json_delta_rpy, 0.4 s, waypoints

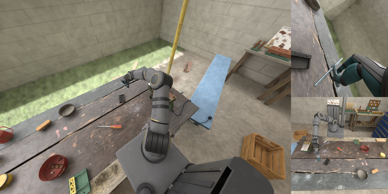R 629 -151 928, 17 -19 -97, 92 38 9, 1, tips 13 29 105, 13 47 106, 5 37 53. Base. Head -38 52. Camera -1 111 1559, 49 -39 -78, -62 -78 0

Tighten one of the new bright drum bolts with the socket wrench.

{"arm": {"position": {"x": -10.8, "y": -6.6, "z": -11.9}, "rotation": {"roll": 14.0, "pitch": -2.6, "yaw": -15.5}, "grip": 0.00, "thumb": {"thumb_x": 0.7, "thumb_y": 13.8, "thumb_z": -4.8}, "index": {"index_x": 2.1, "index_y": -13.0, "index_z": -5.1}, "middle": {"middle_x": 0.0, "middle_y": 0.0, "middle_z": -0.1}}, "base": {"forward": 0.2, "left": 0.0, "turn_left": 0.0}, "head": {"pan": 0.1, "tilt": 0.0}}
